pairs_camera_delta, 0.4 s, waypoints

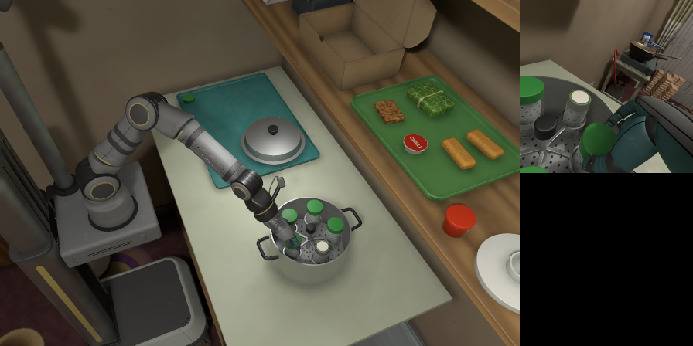R 89 183 1170, 33 47 82, 46 68 -57, 28, tips 13 12 105, 12 66 106, 5 38 53. Base. Camera 1952, -1 -65 -76

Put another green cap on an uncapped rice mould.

position x=+0 y=+2 z=+3 grip=+6 thumb thumb_x=+0 thumb_y=-5 thumb_z=+0 index index_x=+0 index_y=+6 index_z=+0 middle middle_x=+0 middle_y=+0 middle_z=+0 | base forward=+0 left=+0 turn_left=+0.0
